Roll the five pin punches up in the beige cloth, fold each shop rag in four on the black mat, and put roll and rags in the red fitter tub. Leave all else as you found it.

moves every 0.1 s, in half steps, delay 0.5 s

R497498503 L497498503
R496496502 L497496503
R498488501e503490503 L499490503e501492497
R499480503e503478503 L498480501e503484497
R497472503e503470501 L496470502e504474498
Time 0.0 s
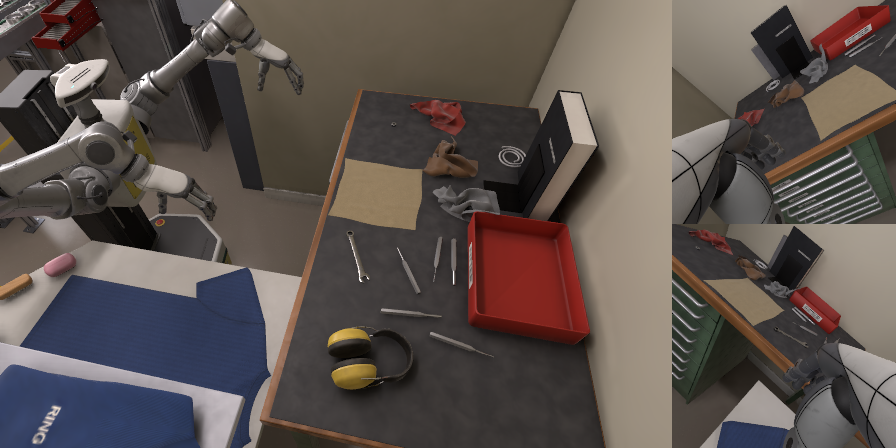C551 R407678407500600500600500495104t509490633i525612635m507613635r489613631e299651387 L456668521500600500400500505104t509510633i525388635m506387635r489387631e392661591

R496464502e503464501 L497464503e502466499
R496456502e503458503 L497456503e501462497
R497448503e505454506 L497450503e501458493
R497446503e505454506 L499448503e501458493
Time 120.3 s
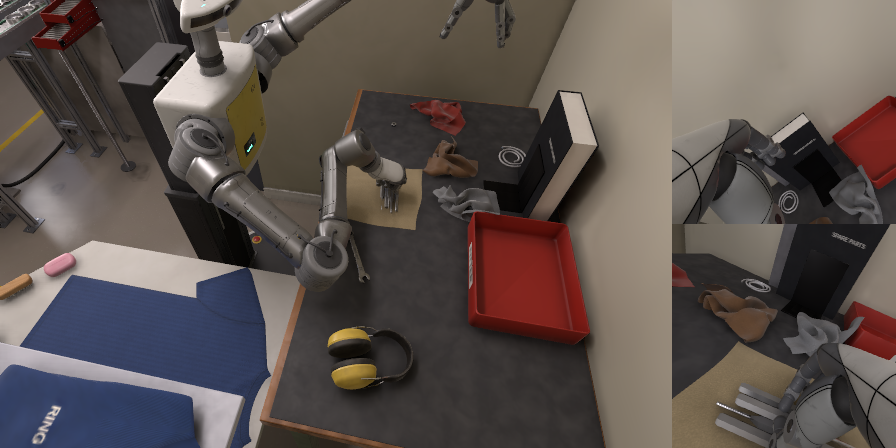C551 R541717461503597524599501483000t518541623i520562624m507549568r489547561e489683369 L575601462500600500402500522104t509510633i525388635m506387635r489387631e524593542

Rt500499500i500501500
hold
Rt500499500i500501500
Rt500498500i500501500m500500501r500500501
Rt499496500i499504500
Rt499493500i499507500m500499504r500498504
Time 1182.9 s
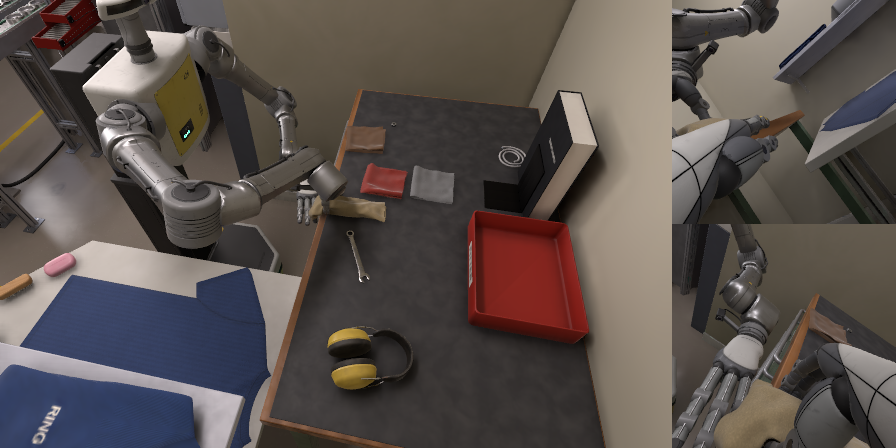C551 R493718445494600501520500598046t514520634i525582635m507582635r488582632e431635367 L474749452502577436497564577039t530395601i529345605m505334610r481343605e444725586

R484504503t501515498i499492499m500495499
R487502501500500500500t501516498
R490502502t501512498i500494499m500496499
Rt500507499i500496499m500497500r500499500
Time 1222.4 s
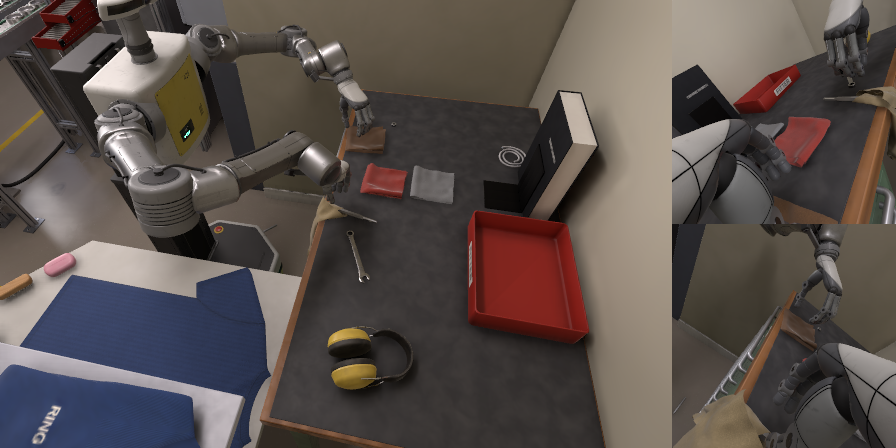C551 R499700438506600498531500595029t515528634i525573636m507574636r489575631e424623364 L516700514503599483432514572055t513485634i524414636m507414635r489413631e459678617

R515502495498502496500 L511516515502472504500
R512504497 L510518513502470504500
R509506496499502498500 L508522512502470504500
R507504497 L506520508502474504500
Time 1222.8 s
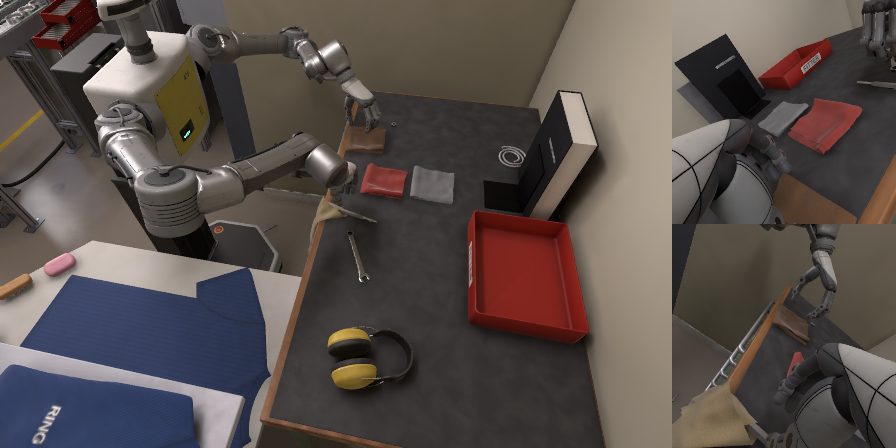C551 R504700437507600498532500595030t515528634i525574635m507574635r489575631e426625365 L520701518502599487417509555055t513485634i524414636m507414635r489413631e460680615

R505504498 L502518505502480504500
R502502499 L499514503501484502500
R500500500499502498500 L499510503501488502500
L498504501
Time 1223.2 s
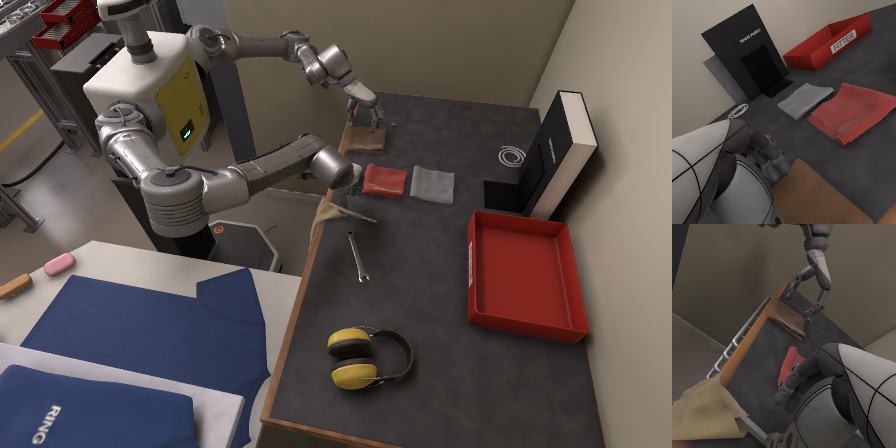C551 R508701436509600497533500594030t515528634i525574635m507574635r489575631e427626366 L523705521502599488406506535055t513485634i524414636m507414635r489413631e460684613

R498498501
hold
L498498501
hold
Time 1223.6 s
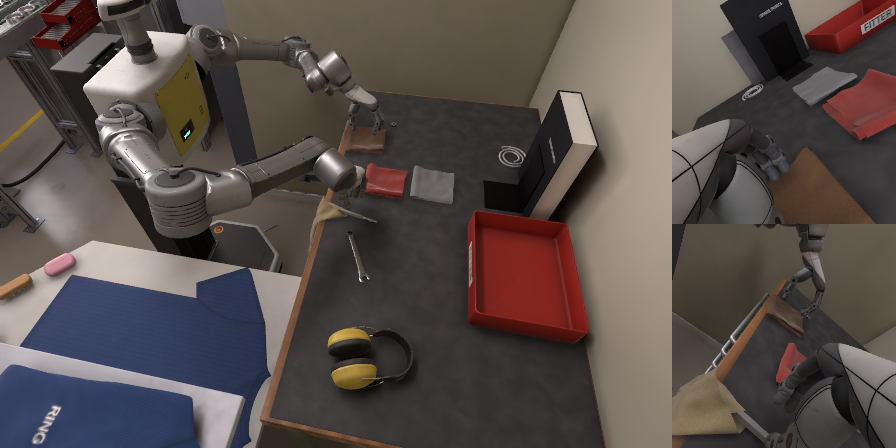C551 R509702435509600496535500594030t515528634i525574635m507574635r489575631e428626366 L524710523501599488402503520055t513485634i524414636m507414635r489413631e461686611

hold
L497502503
L499506507
L501512511
L501516513
L500518513
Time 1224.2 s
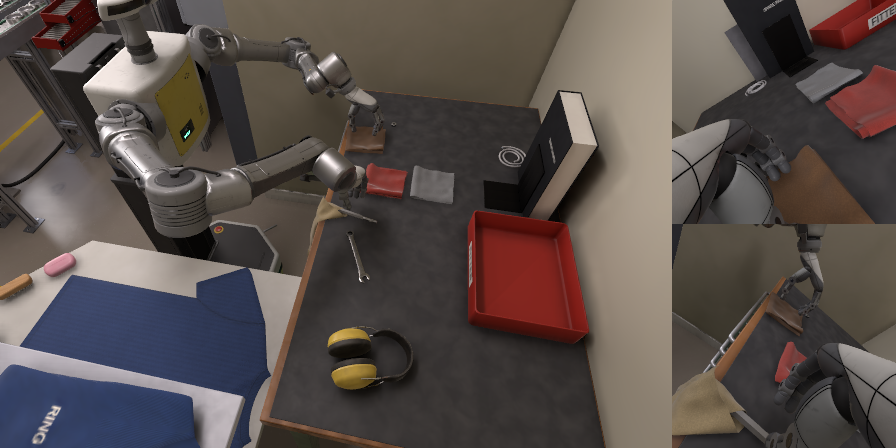C551 R509702435510599496535500594030t515528634i525574635m507574635r489575631e428626366 L524710523501599489402503519055t513485634i524414636m507414635r489413631e461687611

L499518512
L499516507
L499512503
L498506501
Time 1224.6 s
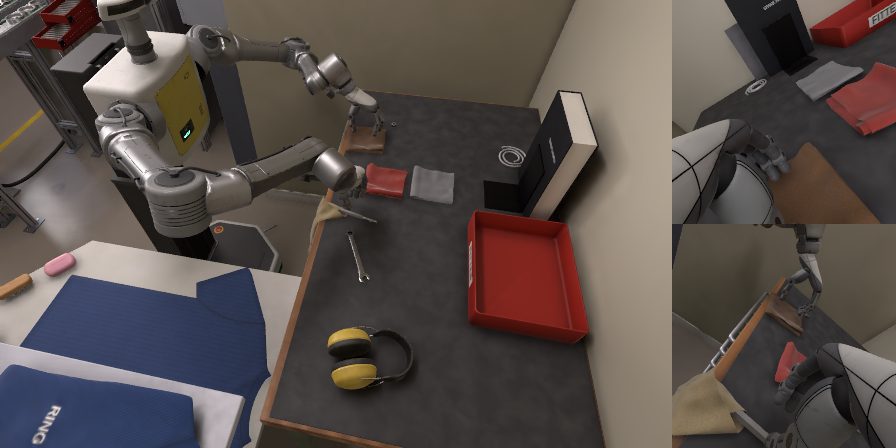C551 R509702435510599496535500594030t515528634i525574636m507574635r489575631e428626366 L525712524501599489402503519055t513485634i524414636m507414635r489413631e459688612

hold
hold
hold
hold
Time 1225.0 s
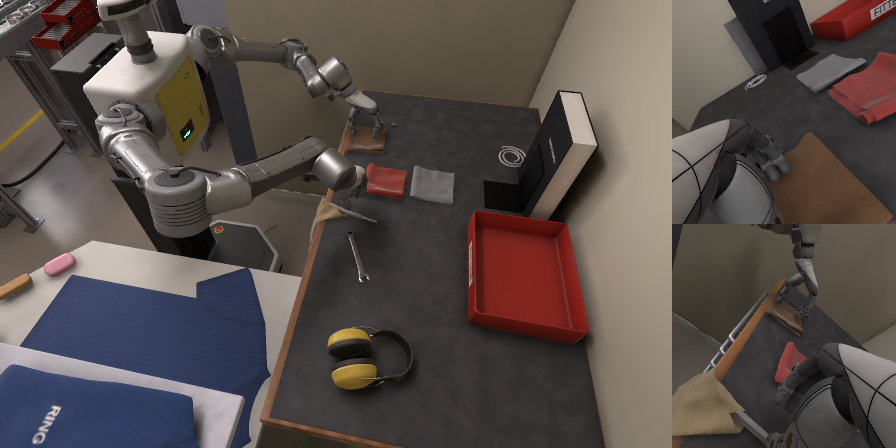C551 R509702435510599496535500594030t515528634i525574635m507574635r489575631e428626366 L525716526501599489402503519055t513485634i524414636m507414635r489413631e457689613

L497500499
L497502499
L497502499
L500502500
L500504500
L497504499
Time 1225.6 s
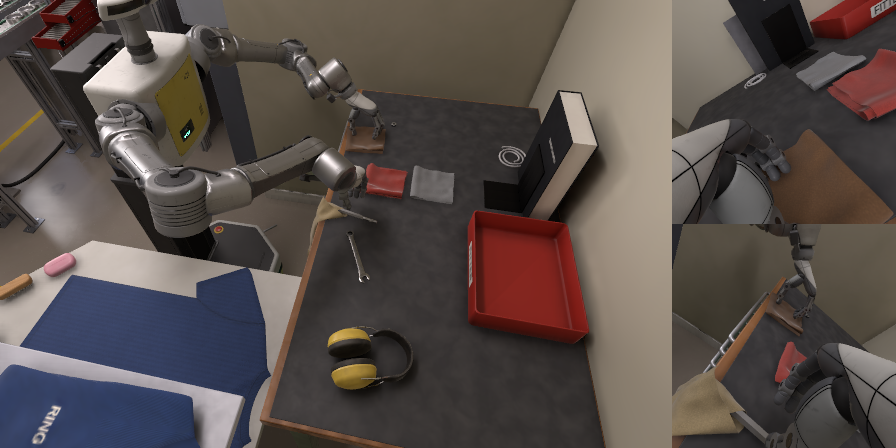C551 R509702435510599496535500594030t515528634i525574636m507574635r489575631e428626366 L525717526501599489402503519055t513485634i524414636m507414635r489413631e457689613

L497506499t500499500
hold
L497504499
hold
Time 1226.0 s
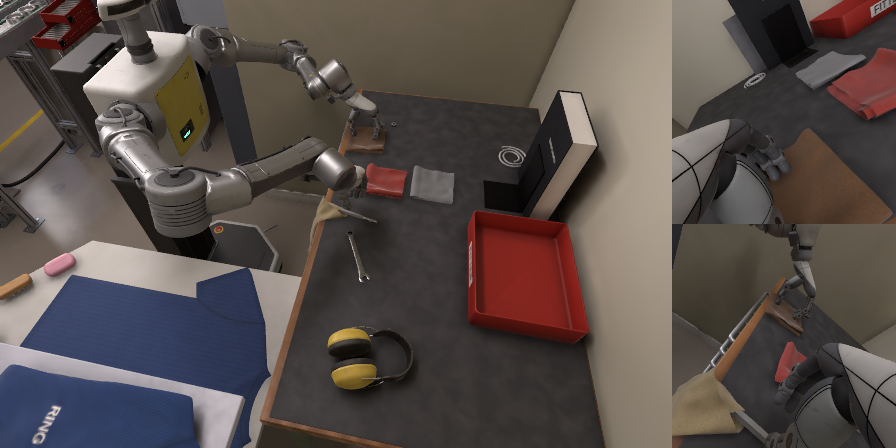C551 R509702435510599496535500594030t515528634i525574635m507574635r489575631e428626366 L525718526501599489402503519055t513485634i524414636m507414635r489413631e457690613

hold
L497504503m500499501
L498502510t500498501
L500504515
L500504520t500499500
L501504526
